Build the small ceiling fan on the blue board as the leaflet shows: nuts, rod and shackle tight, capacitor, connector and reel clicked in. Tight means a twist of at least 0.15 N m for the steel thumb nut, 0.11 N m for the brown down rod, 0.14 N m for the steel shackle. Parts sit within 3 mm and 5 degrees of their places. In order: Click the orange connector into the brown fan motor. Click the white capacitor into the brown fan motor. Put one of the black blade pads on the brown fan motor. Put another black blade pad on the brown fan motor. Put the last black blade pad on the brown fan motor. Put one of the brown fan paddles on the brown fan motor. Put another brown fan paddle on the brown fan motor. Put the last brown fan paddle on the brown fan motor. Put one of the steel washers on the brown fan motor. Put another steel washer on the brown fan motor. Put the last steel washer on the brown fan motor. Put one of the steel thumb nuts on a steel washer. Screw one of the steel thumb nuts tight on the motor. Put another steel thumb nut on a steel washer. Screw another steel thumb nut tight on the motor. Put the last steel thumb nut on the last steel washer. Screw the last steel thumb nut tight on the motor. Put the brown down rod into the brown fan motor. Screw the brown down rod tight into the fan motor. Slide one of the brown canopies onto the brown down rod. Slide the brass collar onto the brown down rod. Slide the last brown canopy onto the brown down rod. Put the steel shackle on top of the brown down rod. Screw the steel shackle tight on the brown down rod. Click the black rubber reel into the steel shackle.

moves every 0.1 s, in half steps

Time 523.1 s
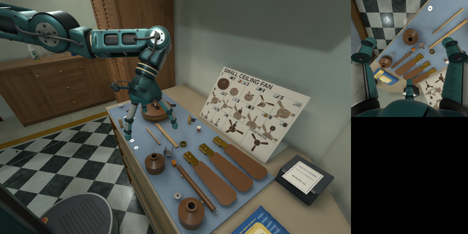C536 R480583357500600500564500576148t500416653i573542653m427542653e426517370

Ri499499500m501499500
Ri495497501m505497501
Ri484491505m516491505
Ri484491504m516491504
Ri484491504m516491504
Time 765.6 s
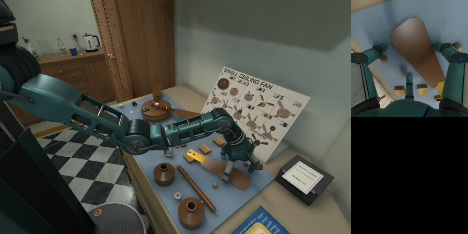C536 R556636352504600502401504515109t500437653i556532652m446531653e471588345

R507498509i498499500
R503498506i497499500
R500496502
R498496498
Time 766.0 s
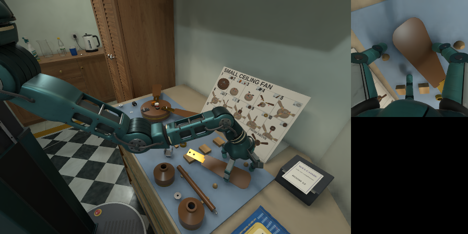C536 R557636353504600502401504515108t500437653i554531652m446531653e472587346

R497494496
R495492493i500500501
R495490493i501500500
R495490493
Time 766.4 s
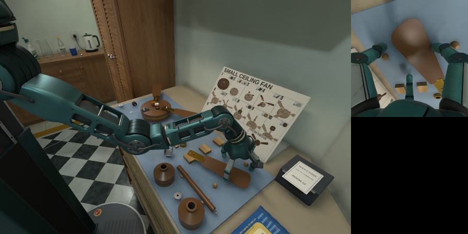C536 R556634351504600502401504515108t500437653i554531653m446531653e472588345

R495490495
R497494496
hold
hold
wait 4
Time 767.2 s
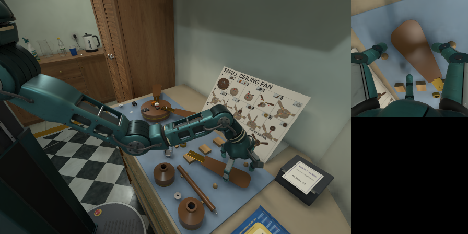C536 R556633351504600502401504515108t500437653i554531652m446531653e471589345

R500496500
R500490500
R500484500
R500482500
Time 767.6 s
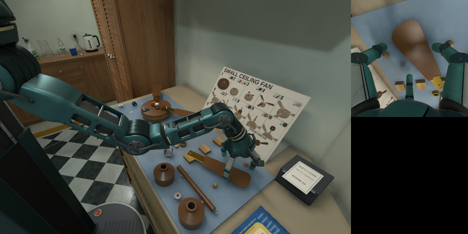C536 R556631351504600502401504515108t500437653i554531652m446531653e472588345

R500484500
R500488500
hold
R500498500
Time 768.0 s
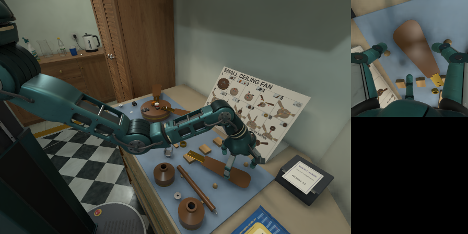C536 R556628351504600502401504515108t500437653i554531652m446531653e472588345

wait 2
Rt500520500i485491500m504498500
hold
Ri486492500
Ri493496500
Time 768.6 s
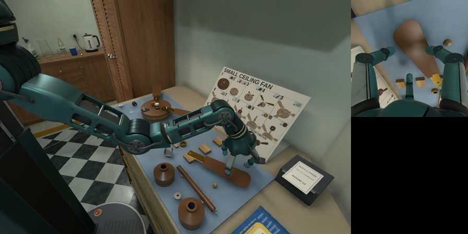C536 R556628351504600502401504515083t500456653i540523652m450529653e472588345

hold
hold
hold
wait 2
R498494502506506501500
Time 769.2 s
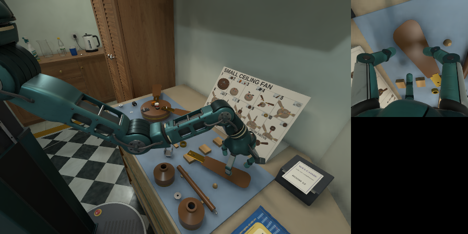C536 R556628351504600502401504515079t500457653i537521653m450529653e472588345

R497488507515514504500
R495478511527528508500
R494474515538542513500
R494472515547554520500
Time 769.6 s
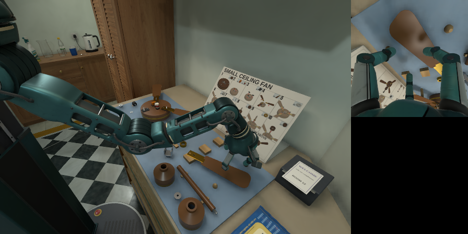C536 R555624354501598520406494534079t500457653i537521653m450529653e474586343

R494476515552560523500
R498482512550564525500
R497490510547566530500
R501494510545568534500
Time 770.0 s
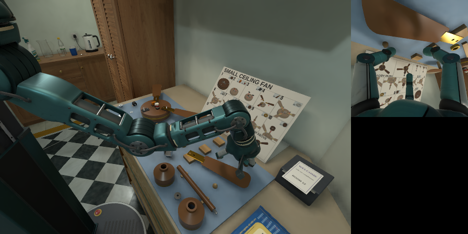C536 R554620357502584554434460564079t500457653i537521653m450529653e477582338

R503496508542568537500
R505498507538568537500
R507498507534568540500
R507500505530568542500
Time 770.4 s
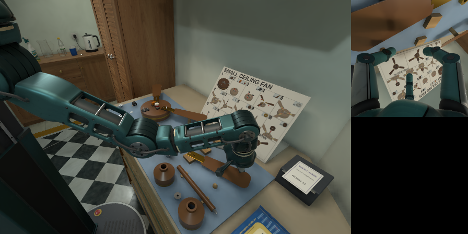C536 R555619360514568572485429569079t500457653i537521653m450529653e479579334

R507502503527568545500
R506504501523568547500
R504504501519568548500
R500506500515566550500
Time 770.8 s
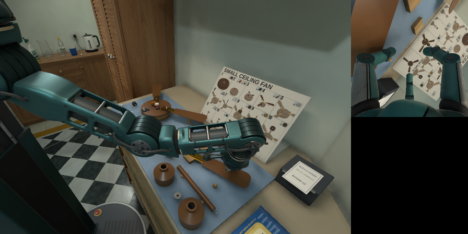C536 R556620360528562574536422552079t500457653i537521653m450529653e481575332

R498508498511564551500
R497508496509566551500
R499508496507566550500
R504506497503568548500
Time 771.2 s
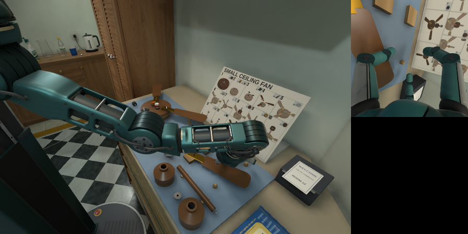C536 R557622359538570561583445511079t500457653i537521653m450529653e483572332

R504504497501568546500
R502502500501568546500
R496502501499568547500
R488500504495566547500
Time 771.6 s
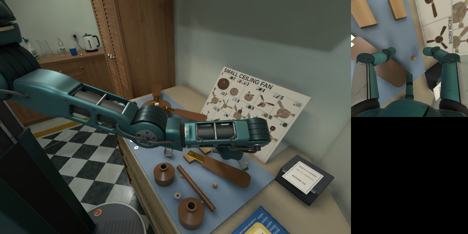C536 R557623359538581544592472472079t500457653i537521653m450529653e485568333

R478502503493564548500
R468506503489562550500
R460512502485560549500
R460516502482552543500
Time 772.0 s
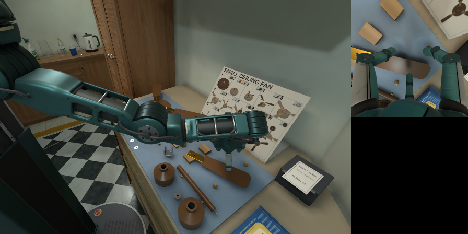C536 R551624359522595523574499433079t500457653i537521653m450529653e485568336

R464522499481544535500
R473518498483532525500
R483514496488522516500
hold
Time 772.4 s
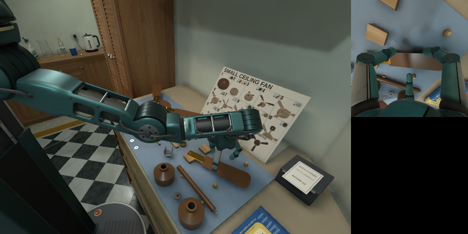C536 R544628358503600505550503413079t500457653i537521653m450529653e485569339

R498502498
hold
hold
hold
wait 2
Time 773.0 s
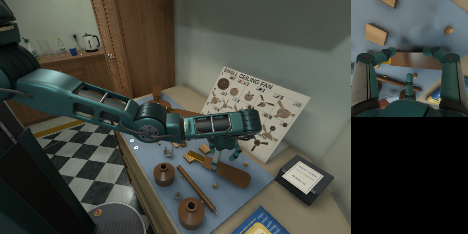C536 R543628358502600505549503413079t500457653i537521653m450529653e485570339

R500508498
R500518498502500498500
R500526498504502497500
R500528498504502497500
